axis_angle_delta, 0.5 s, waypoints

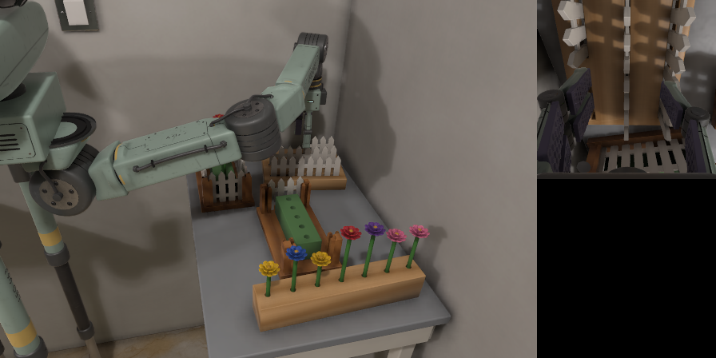R 781 254 131, 0 0 -100, -17 -99 -1, 66. Camera 432 -716 662, 21 81 -55, 97 -23 3

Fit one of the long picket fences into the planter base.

position: 0.0 0.0 -4.5; rotation: -0.94 0.25 -0.21 0.3; gripper: 2.0
